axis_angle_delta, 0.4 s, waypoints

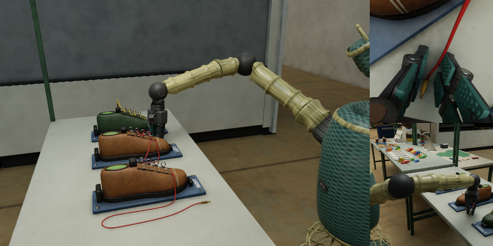R 818 -384 841, 7 9 -99, 80 -60 0, 20. Camera 767 969 1426, -6 -94 -35, -100 7 -1

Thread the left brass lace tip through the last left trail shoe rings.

position: 0.0 0.1 -0.3; rotation: 0.95 0.31 -0.03 0.2; gripper: 0.0
